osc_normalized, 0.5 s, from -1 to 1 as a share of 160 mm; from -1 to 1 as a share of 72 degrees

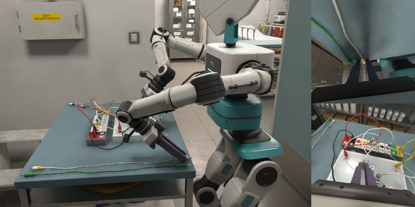R 513 -5 60, 65 3 -76, 5 -100 0, 13. L 336 288 18, -74 8 -67, -10 -99 0, 23. Base. Camera 530 1159 523, -11 -94 -32, -99 12 -2

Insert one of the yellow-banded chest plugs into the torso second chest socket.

[-0.007, 0.001, -0.054, 0.000, 0.000, 0.000, 1.00, 0.000, 0.000, 0.000, 0.000, 0.000, 0.000, 1.00, 0.000, 0.000, 0.000]
